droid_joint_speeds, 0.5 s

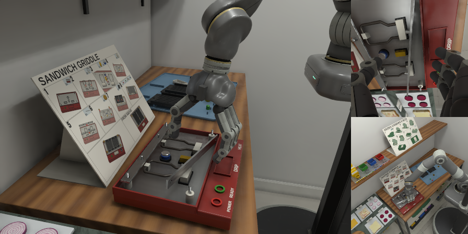R joints -38 34 8 107 -22 38 -119, 471 393 967, 13 7 -99, -96 28 -10, 108, tips 0 -71 177, 30 61 178, 0 60 178, -30 61 178. Torso joints 830. Base. Camera 403 980 1301, 20 -89 -42, -97 -23 3

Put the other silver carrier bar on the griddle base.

[0.03, 0.03, 0.03, -0.05, 0.02, 0.03, -0.04, 0.54, 0.000, 0.029, -0.001, 0.000, -0.037, 0.000, 0.000, -0.036, 0.000, 0.000, -0.037, 0.000, 0.000, 0.000, 0.000, 0.000]
